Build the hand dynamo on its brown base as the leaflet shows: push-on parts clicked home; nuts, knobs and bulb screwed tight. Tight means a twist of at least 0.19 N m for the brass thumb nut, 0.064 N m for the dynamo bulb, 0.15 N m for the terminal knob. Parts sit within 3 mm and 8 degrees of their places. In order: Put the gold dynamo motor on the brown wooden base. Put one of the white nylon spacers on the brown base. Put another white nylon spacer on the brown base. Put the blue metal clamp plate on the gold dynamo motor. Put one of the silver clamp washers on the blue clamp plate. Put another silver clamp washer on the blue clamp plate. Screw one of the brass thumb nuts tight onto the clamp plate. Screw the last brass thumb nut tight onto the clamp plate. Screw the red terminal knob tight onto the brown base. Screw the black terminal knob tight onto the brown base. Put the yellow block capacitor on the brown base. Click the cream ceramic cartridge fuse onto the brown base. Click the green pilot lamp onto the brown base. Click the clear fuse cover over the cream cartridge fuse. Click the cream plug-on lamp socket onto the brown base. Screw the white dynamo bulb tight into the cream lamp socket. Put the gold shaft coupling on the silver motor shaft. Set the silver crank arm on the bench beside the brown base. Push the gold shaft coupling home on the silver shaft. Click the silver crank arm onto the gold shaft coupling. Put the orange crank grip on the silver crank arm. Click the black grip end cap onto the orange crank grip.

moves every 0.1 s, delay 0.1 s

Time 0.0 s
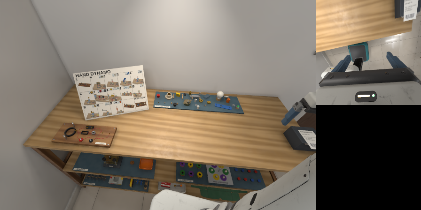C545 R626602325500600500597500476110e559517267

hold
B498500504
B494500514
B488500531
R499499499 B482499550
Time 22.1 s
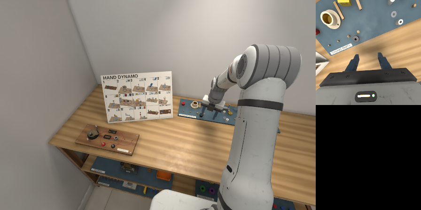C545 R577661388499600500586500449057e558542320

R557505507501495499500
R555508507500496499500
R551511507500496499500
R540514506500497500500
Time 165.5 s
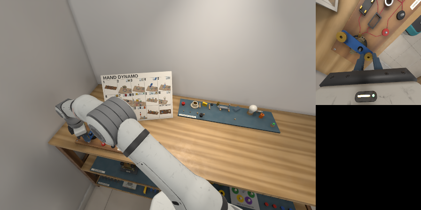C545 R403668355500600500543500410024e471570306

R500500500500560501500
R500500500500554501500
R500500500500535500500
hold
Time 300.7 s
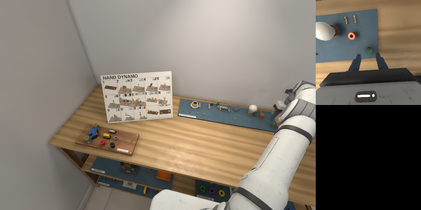C545 R676666384500600499597500476045e611585321

hold
hold
hold
R500500500
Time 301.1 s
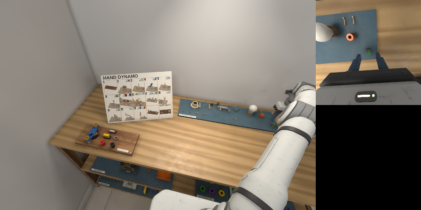C545 R677667384500600500597500476045e612587321

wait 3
R500504499500500500483
R500509499
R500514499
R500516500
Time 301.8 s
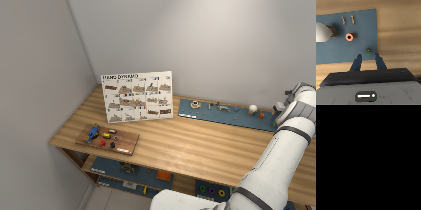C545 R677669384500600500597500476035e612588321

R500515500
R500511500
R500505500
hold
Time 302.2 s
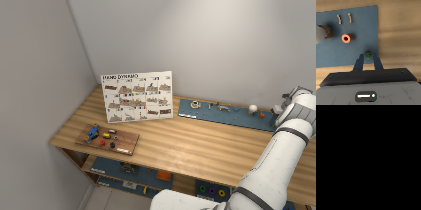C545 R677674384500600500597500476028e613591322

hold
R500500500500500500472
hold
hold
hold
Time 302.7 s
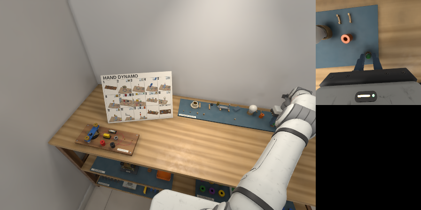C545 R677675384500600500597500476019e613591322

hold
hold
R500498499
R500493499
R499485500
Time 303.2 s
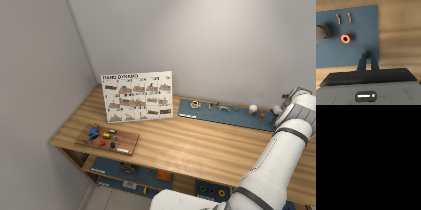C545 R677675384500600500597500476012e613591322

R493475499500499500500
R483469499500498500500
R468470497500496500500
R454477495500495501500
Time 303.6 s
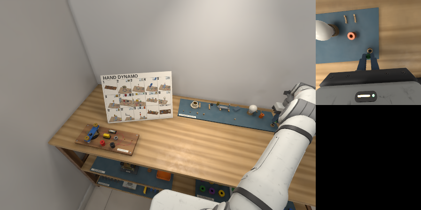C545 R674666383500600500597500477012e610583321

R445484494500494501500
R442489494500493500500
R442493494500493500500
R442496493500493501500
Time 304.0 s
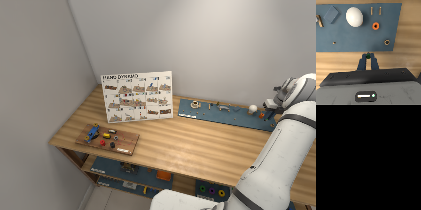C545 R654659382500600500599500486012e599562318

R443497493500493501500
R442498494499493500500
R442498494499493500500
R442498494500493500500
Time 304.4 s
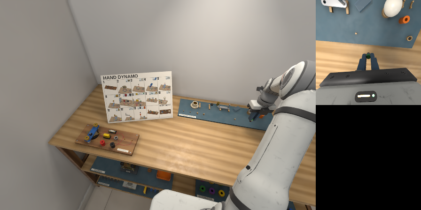C545 R630658379500600500600500495012e586549315

R443498494500494501500
R442498494500494501500
R442499494500493501500
R442499494500493500500
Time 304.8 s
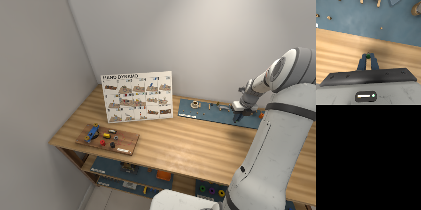C545 R607657377500600500600500504012e574540313

R442499494500493500500
R442499494500493500500
R443500494500493501500
R443500494500493501500
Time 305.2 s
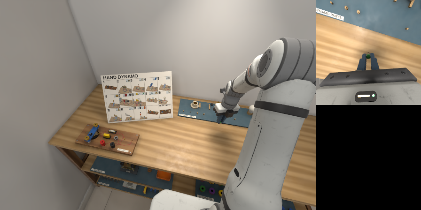C545 R583657374501600500599499514012e562535311

R443500494500493501500
R442500494500493500500
R442499494500493500500
R442500494500493501500
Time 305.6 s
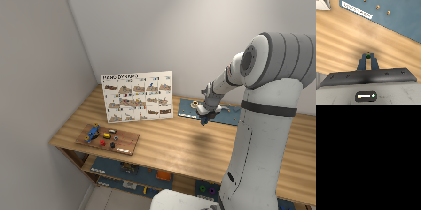C545 R560657372501600501597499524012e551532309

R442500494500494501500
R442500494500494501500
R442500494500493500500
R442501494500493500500
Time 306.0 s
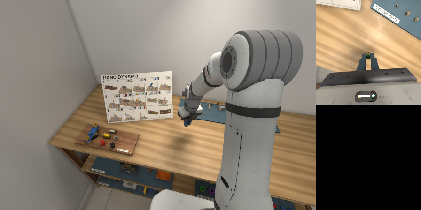C545 R536657370501600501594499533012e540530307

R443501494499493501500
R443500494499493501500
R443500494500493501500
R442501494500493500500
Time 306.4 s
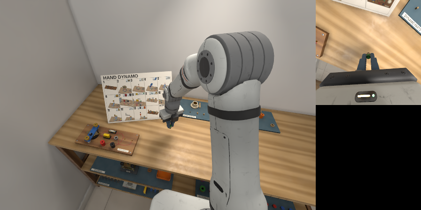C545 R513658367501600500591500542012e529531307

R442502494500493500500
R442502494500493500500
R442501494500493501500
R443502494500493501500
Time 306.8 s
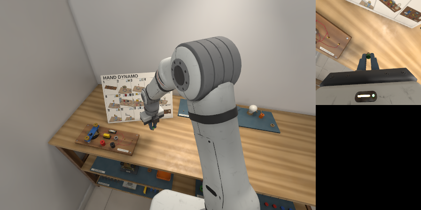C545 R489658365501600500586499551012e517534306

R443502494500493501500
R443504494500494501500
R442505494500494500500
R443507494500493500500
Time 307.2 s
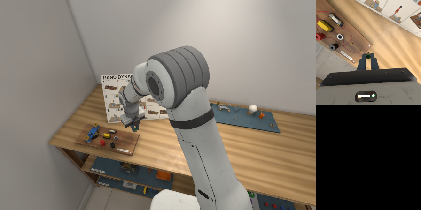C545 R466659362501600500581499559012e506539306

R447511494500493500500
R454515495500495501500
R468517497500497501500
R482516498500498501500
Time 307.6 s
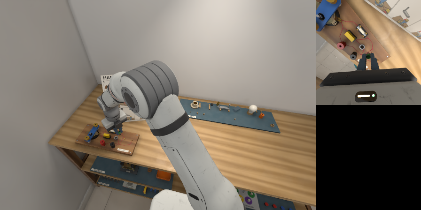C545 R445663360501600500576499566012e493547308

R494510499
hold
R500500500
hold
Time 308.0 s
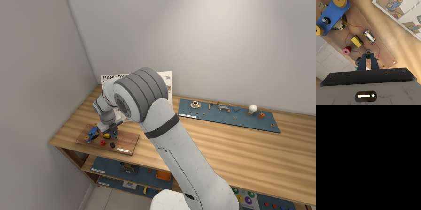C545 R440668360500600500574500567012e490550309

hold
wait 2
R500502500
R500504500
R500506500
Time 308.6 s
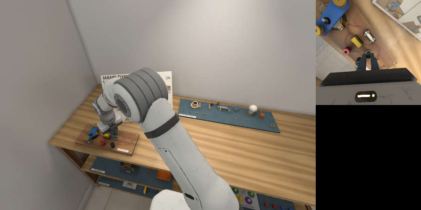C545 R440668360500600500574500567012e490551309

R500505500
R500505500
R500505500
R500507500
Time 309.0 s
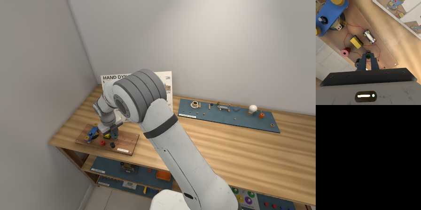C545 R440670360500600500574500567012e489552309

R500508500
R500505500
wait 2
R500505500
R500508500
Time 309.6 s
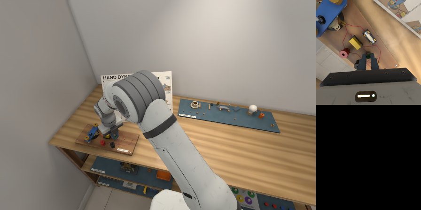C545 R440672360500600500574500567012e488553310

R500510500
R500513500
R500514500
R500516500
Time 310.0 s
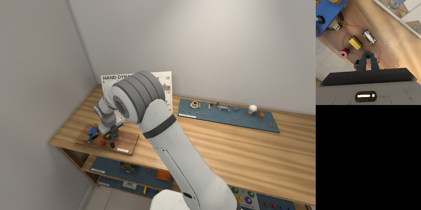C545 R439673361500600500574500567012e488553311

R500517500
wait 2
R500513500
R500509500
R500505500
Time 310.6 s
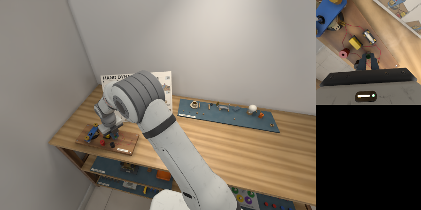C545 R439673361500600501574500567012e487553311

R500501500
R500499500
R500498500
R500497500
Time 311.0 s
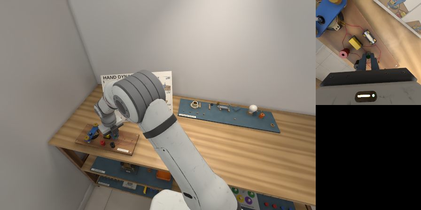C545 R440672360500600500574500567012e488553310

hold
hold
R500497500500500500528
hold
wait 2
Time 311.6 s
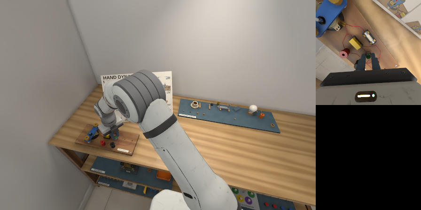C545 R440672360500600500574500567021e489553310

R500501499
hold
hold
hold
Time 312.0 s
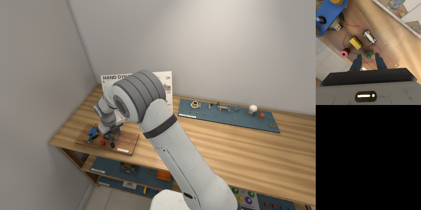C545 R440672360500600500574500567040e488553310

R500495500
R501487500
R508477503500502500500
R521470507500505500500
R535471511500509500500
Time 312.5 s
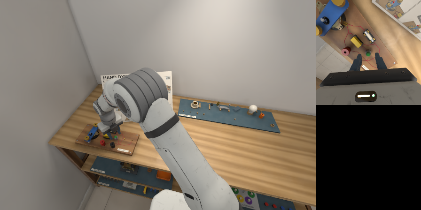C545 R441667360500600500575500566040e491550309

R546477513500512500500
R552485515500514500500
R554489516500514500500
R555492517500514499500
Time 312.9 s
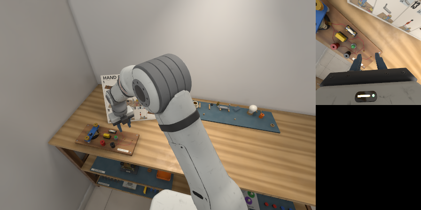C545 R458658365500600500584500554040e502541308

R555494517500514499500
R555495517500514499500
R555495516500515500500
R555496516500515500500
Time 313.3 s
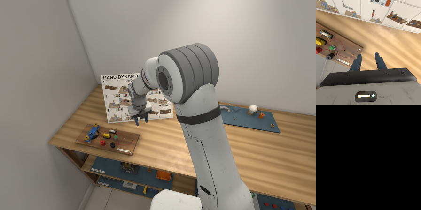C545 R480655372500600500593500536040e514537309

R555497516500514500500
R555496517500514499500
R555497517500514499500
R555497516500515500500
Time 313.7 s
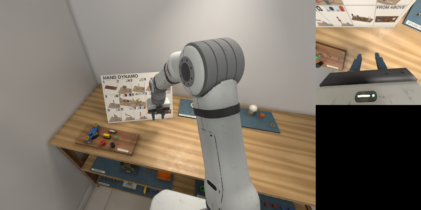C545 R502653379500600500599500517040e524535311

R555498516500515500500
R555497516500514499500
R555498517500514499500
R555498517500514500500
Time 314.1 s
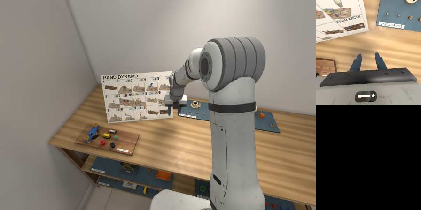C545 R525652385500600500600500496040e535536314

R555499517501515500500
R555499516501515499500
R555499516500514499500
R555500516500514500500
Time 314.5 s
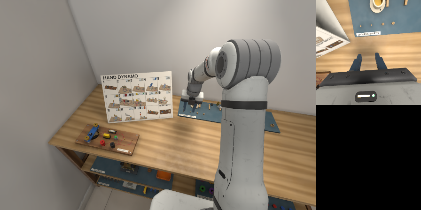C545 R547652392500600500597500475040e545538318

R555500517500515500500
R555501516500515499500
R555501516500514499500
R555503516501514500500
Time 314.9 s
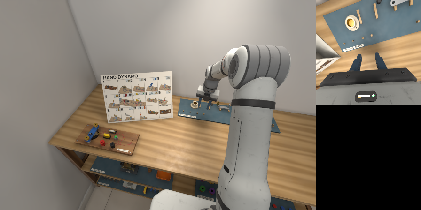C545 R570652399500600500590500456040e556543322

R555504516501515500500
R555506516500515500500
R554507516500515499500
R554509516500515499500
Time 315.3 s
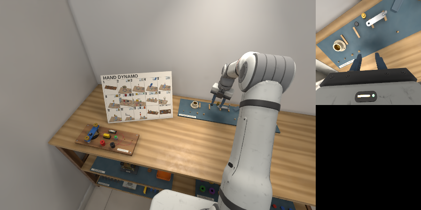C545 R592653405499600500579501439040e567551327

R554510516500515500500
R554513516500515500500
R553516515500514500500
R549519514500514499500
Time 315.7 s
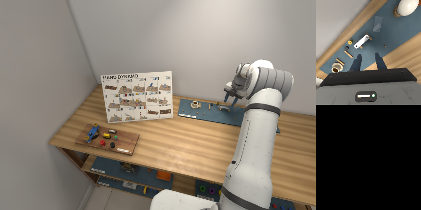C545 R614657412499600500564500423040e579565333

R544522513501513499500
R534522510501510499500
R521520506
R509514503500502500500
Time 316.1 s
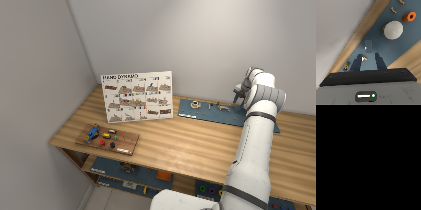C545 R632666417500600500550500413040e589584338

hold
R501501500
hold
hold
